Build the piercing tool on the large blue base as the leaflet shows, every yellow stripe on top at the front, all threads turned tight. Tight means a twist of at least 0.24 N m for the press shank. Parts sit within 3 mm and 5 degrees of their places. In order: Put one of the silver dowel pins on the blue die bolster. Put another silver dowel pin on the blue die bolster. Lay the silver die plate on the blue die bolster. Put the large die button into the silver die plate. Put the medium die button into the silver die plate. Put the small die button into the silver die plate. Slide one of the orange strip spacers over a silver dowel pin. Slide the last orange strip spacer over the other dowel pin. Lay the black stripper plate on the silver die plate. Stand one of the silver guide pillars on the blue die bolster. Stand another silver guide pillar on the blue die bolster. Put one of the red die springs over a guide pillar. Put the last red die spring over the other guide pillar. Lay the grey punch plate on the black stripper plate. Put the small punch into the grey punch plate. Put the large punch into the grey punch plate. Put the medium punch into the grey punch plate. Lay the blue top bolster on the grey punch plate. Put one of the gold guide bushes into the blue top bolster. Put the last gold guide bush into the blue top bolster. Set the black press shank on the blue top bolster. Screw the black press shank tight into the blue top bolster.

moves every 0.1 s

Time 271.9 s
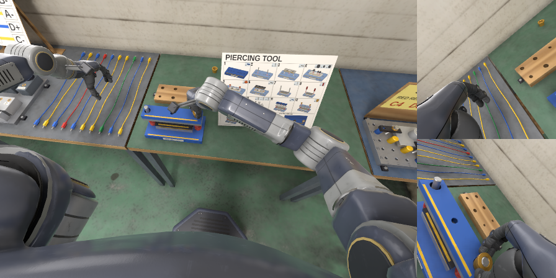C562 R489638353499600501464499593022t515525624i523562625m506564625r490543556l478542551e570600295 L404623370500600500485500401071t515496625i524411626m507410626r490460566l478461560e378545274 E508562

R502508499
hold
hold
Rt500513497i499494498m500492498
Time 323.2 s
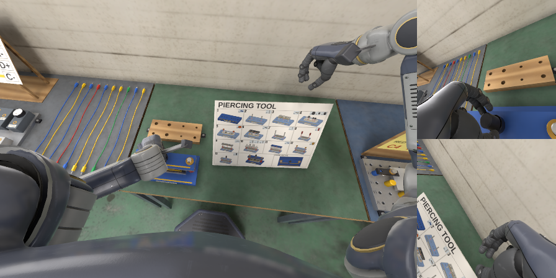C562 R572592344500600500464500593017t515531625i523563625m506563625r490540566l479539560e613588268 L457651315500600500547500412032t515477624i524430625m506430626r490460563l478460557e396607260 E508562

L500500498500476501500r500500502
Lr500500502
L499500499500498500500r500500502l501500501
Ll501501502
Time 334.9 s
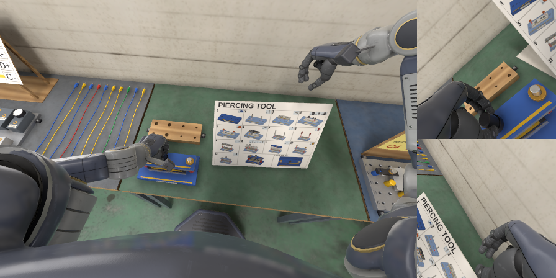C562 R572592344500600500464500593017t515531625i523563625m506563625r490540566l479539560e613588268 L458652315500600499473499404017t517470624i524438625m506437625r490460563l479461557e379576267 E508562

L499499500501516499500t499486496m500507497r500500497
Lt498486496r500500497l500500498
Lr500500497l500500498
hold
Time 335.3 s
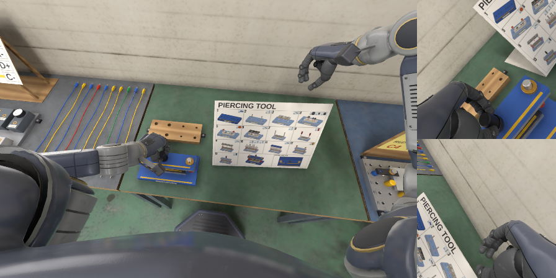C562 R572592344500600500464500593017t515531625i523563625m506563625r490540566l479539560e613588268 L458652315500600500460500408017t517470624i524438625m506438625r490460560l479461554e377569269 E508562

Lt498489497i499505498m500505498
L500499500500498500500t499496499i500502499m500502499r500500501
L500499500500495500500t500501500i500499500m500499500l500500501
L499499499500490500500t500502500i500498500m500498500e503514497
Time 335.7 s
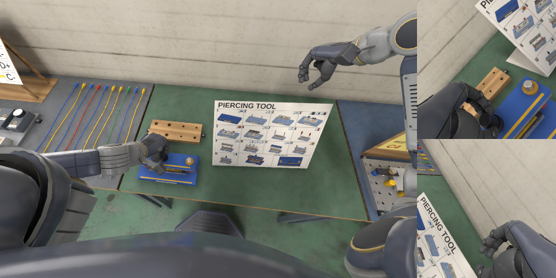C562 R572592344500600500464500593017t515531625i523563625m506563625r490540566l479539560e613588268 L458652315500600500463500407019t516472625i524438625m506437625r490460560l479460554e377571268 E508562

L499499499500483500500t500503500i500496500m500496500
L500500499500474500500t500504500i500496500m500496500
L501499499500466501500t499505500i500494500m500495500r500500502l500500502
L500499499500458501500t499502500m500496500e535566495
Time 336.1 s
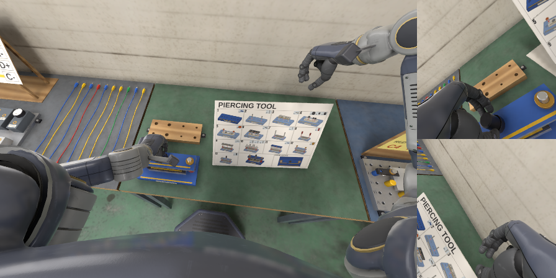C562 R572592344500600500464500593017t515531625i523563625m506563625r490540566l479539560e614588268 L458651315500600500500500400029t516476625i524433625m506432625r490460560l478460555e383588263 E508562

L500500499500454501500r500500502
L501500499500460501500t499500500r500500502l500500502
L501500498500470501500r500500502
L500500498500484500500r500500502
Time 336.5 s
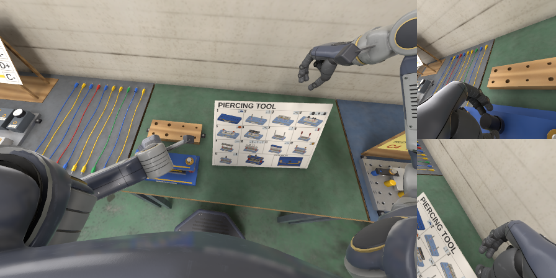C562 R572592344500600500464500593017t515531625i523563625m506563625r490540566l479539560e613588268 L457651315500600500556500417032t515477625i524430625m506430625r490460563l478460557e401612261 E508562

L499500498500495500500r500500502l500500502
hold
Lr500500502l501500501
Ll501500501
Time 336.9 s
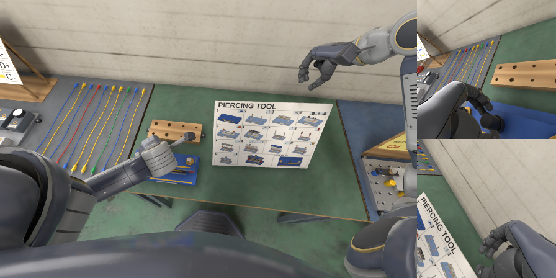C562 R572592344500600500464500593017t515531625i523563625m506563625r490540566l479539560e613588268 L457651315500600500559500420032t515477625i524430625m506430625r490460565l478461559e403613261 E508562

L501500499
L501500499500501500500t500494500i500505500m500504500
L500500498499502500500
L500500498499504500500i500505500m500504500
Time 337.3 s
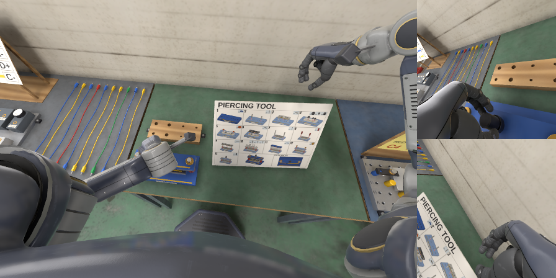C562 R572592344500600500464500593017t515531625i523563625m506563625r490540566l479539560e613588268 L457651315500600499558500419025t515473625i524434625m506433625r491460566l479461560e402613261 E508562

L500500499500505500500t500495500i500505500m500504500
L500500499501508500500t500495500i500505500m500504500
L500500499500513500500t500500499i500505500m500504500
L499500499500521500500t500496499i499501500m500501500
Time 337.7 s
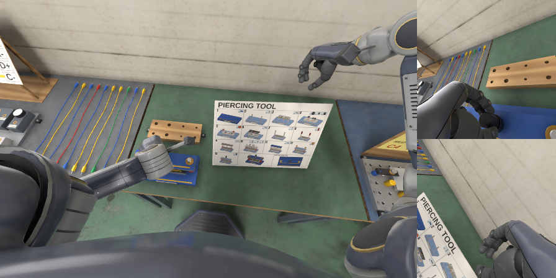C562 R572592344500600500464500593017t515531625i523563625m506563625r490540566l479539560e613588268 L458651315500600499547500412019t516471625i524437626m506436625r491460566l479461560e398609262 E508562

L499500499500530500500t500490497i499503498m500503498r500499498l500500498
L500500498500534500500t500484496i499505498m500504498r500500497
L499500498500531499500i499506498m500505498l501500497
L499499499500522499500r500500497
